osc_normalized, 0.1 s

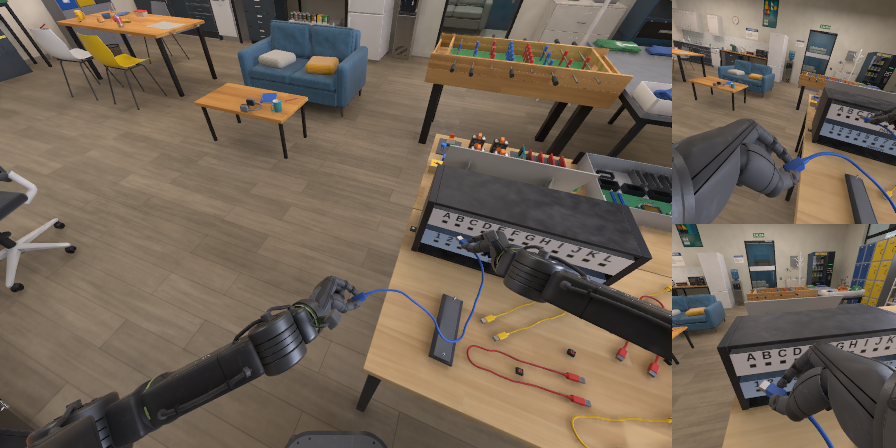R 521 -322 233, 52 43 -74, 64 -76 0, 4, tips 13 27 104, 13 50 105, 6 38 52, -9 35 47, -18 35 43. L 381 -39 232, 13 -76 -64, -98 -17 0, 3, tips 15 -27 104, 15 -49 105, 5 -38 53, -9 -36 47, -18 -35 43. Base. Head 0 48. Camera 129 -1 742, 67 0 -74, 0 -100 0

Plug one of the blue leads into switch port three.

[0.002, 0.003, 0.000, 0.000, 0.000, 0.000, 1.00, 0.000, 0.000, 0.000, 0.000, 0.000, 0.000, 0.000, 0.000, 0.000, 0.000, 0.000, 0.000, 0.000, 0.000, 0.000, 0.002, 0.003, 0.000, 0.000, 0.000, 0.000, 1.00, 0.000, 0.000, 0.000, 0.000, 0.000, 0.000, 0.000, 0.000, 0.000, 0.000, 0.000, 0.000, 0.000, 0.000, 0.000, 0.082, 0.165, -0.091, 0.000, 0.000]
